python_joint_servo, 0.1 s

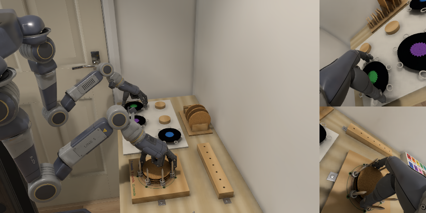R joints -14 12 -3 107 -17 -86 26, 482 -137 59, 0 0 -100, 97 -22 0, 96, tips 15 -10 124, 24 102 126, 6 104 125, -10 41 59, -21 41 53. L joints 46 5 -15 109 20 -79 -28, 433 337 33, 3 0 -100, -100 0 -3, 96, tips 15 12 123, 24 -106 124, 7 -106 126, -10 -40 66, -21 -39 59. Torso joints 581. Base. Camera 402 -830 704, 12 86 -50, 99 -15 -3
right.servo_j([-0.242, 0.216, -0.051, 1.860, -0.298, -1.496, 0.453])
right.gripper.move(0.096)
right.move_thumb(0.015, -0.010, 0.124)
right.move_index(0.024, 0.102, 0.126)
right.move_middle(0.006, 0.104, 0.125)
right.move_ring(-0.010, 0.041, 0.059)
right.move_little(-0.021, 0.041, 0.053)
left.servo_j([0.803, 0.080, -0.264, 1.898, 0.357, -1.378, -0.494])
left.gripper.move(0.096)
left.move_thumb(0.015, 0.012, 0.123)
left.move_index(0.024, -0.106, 0.124)
left.move_middle(0.007, -0.106, 0.126)
left.move_ring(-0.010, -0.040, 0.066)
left.move_little(-0.021, -0.039, 0.059)
torso.move(0.581)
base.move(0.000, 0.000, 0.000)

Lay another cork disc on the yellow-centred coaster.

right.servo_j([-0.240, 0.221, -0.049, 1.856, -0.296, -1.496, 0.449])
right.move_thumb(0.015, -0.012, 0.123)
right.move_index(0.023, 0.103, 0.126)
right.move_middle(0.006, 0.106, 0.125)
right.move_ring(-0.010, 0.042, 0.059)
left.servo_j([0.798, 0.093, -0.268, 1.894, 0.338, -1.402, -0.480])
left.gripper.move(0.092)
left.move_thumb(0.015, 0.006, 0.124)
left.move_index(0.024, -0.098, 0.125)
left.move_middle(0.006, -0.101, 0.125)
